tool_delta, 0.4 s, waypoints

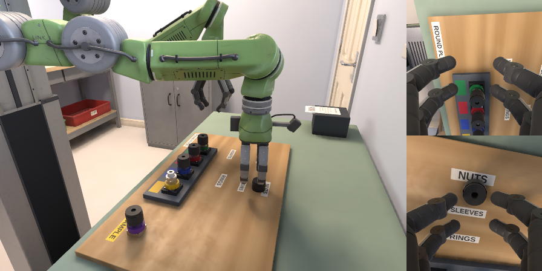R 106 319 506, 0 100 0, -16 0 -99, 36, tips 18 -26 147, 18 26 147, -18 26 146, -18 -26 147. L 23 232 757, 0 100 0, 91 0 -42, 41, tips 19 28 146, 18 -29 147, -18 -28 147, -18 28 147. Base. Camera 374, -1 40 91, 100 2 0

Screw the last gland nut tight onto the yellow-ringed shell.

R500500522500501501499t500500500i500500500m500500500r500500500 L500500500500500500501t500500500i500500500m500500500r500500500 B500500500
